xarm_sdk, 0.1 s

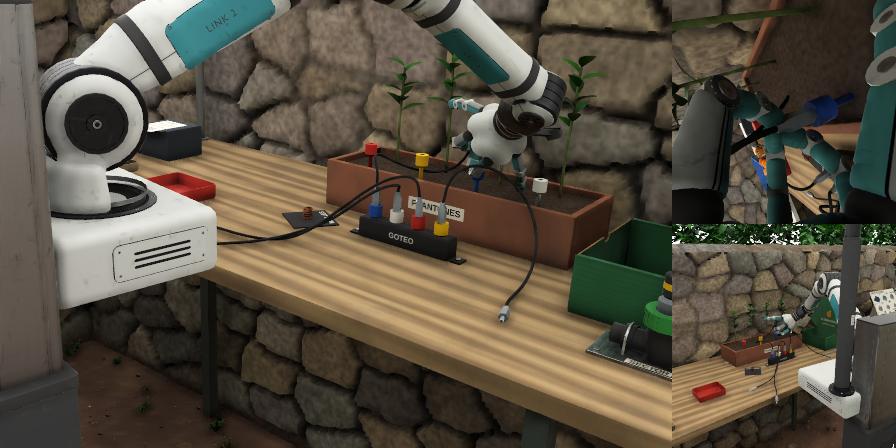R 778 -20 156, 41 73 -54, -88 16 -46, 1, tips 0 -13 131, 99 -32 140, 0 4 127, -6 -5 127, -94 -31 143. Base. Camera -332 -832 476, 65 68 -33, 73 -68 4
arm.set_servo_cartesian([778.2, -20.3, 155.6, -139.9, 45.0, -69.4])
arm.set_gripper_position(5)
arm.move_thumb(0.0, -13.2, 131.0)
arm.move_index(98.6, -32.0, 140.3)
arm.move_middle(-0.1, 4.2, 127.1)
arm.move_ring(-6.4, -5.1, 126.6)
arm.move_little(-94.5, -30.7, 142.6)
base.move(0.0, 0.0, 0.0)

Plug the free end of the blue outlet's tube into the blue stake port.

arm.set_servo_cartesian([781.3, -25.9, 158.5, -139.6, 44.9, -69.4])
arm.set_gripper_position(66)
arm.move_thumb(0.0, -8.2, 122.0)
arm.move_index(92.6, -30.0, 143.3)
arm.move_middle(-12.1, -15.8, 114.1)
arm.move_ring(11.6, -16.1, 113.6)
arm.move_little(-90.5, -29.7, 144.6)
base.move(0.1, -0.2, 0.0)
